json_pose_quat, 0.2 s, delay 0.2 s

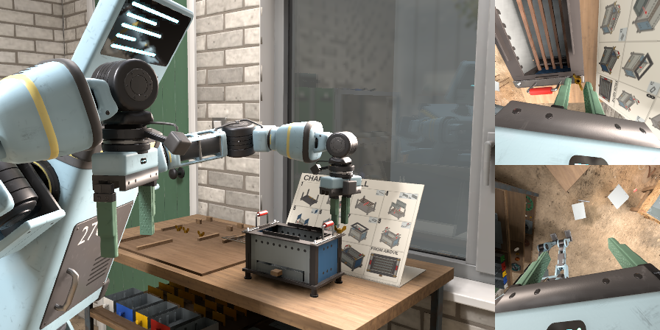R 329 -340 305, 1 0 -100, 0 -100 0, 110. L 602 397 178, -1 0 -100, 71 70 -1, 25. Base. Camera 631 -975 482, -20 97 -11, 98 21 0
{"right": {"position": [0.329, -0.340, 0.305], "rotation": [0.001, 1.000, 0.000, 0.004], "gripper": 0.110}, "left": {"position": [0.602, 0.397, 0.178], "rotation": [0.004, -0.387, -0.922, 0.004], "gripper": 0.025}, "base": [0.000, 0.000, 0.000]}

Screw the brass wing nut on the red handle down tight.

{"right": {"position": [0.330, -0.340, 0.305]}, "left": {"position": [0.603, 0.397, 0.163], "rotation": [0.004, -0.186, -0.983, 0.006]}}
